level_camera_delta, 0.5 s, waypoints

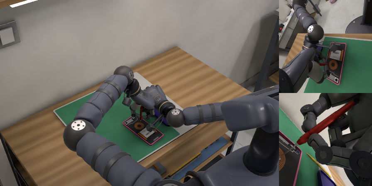R 45 961 1073, -26 64 73, -52 -72 45, 0, tips 35 65 102, 21 42 64, 5 40 64, -10 38 59, -22 38 55. L 27 949 929, -19 98 6, -98 -19 -2, 0, tips 19 -36 107, 19 -57 108, 6 -45 63, -11 -43 56, -22 -42 51. Base. Camera 1796, 2 66 75, 100 -2 0

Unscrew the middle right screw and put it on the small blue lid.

R500500500t500500500i500500501m500500500r500500500l500500500 L500501500500488500500t500491495i501506497m500500500r500500500l500500500
